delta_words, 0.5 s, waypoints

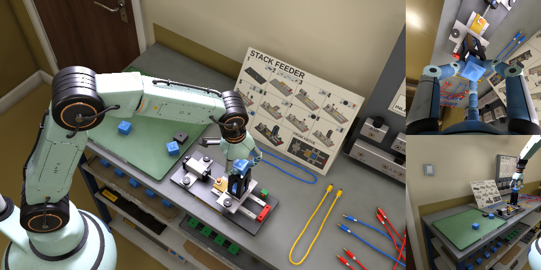R 102 981 638, 16 98 6, 56 -14 82, 40, tips 0 -26 146, 24 15 147, -25 14 146. Base. Camera 2104, 0 80 60, 100 1 0

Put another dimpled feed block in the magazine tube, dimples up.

R left 5 down 4 tipright 1 close 15t500505499i489495496m511497497
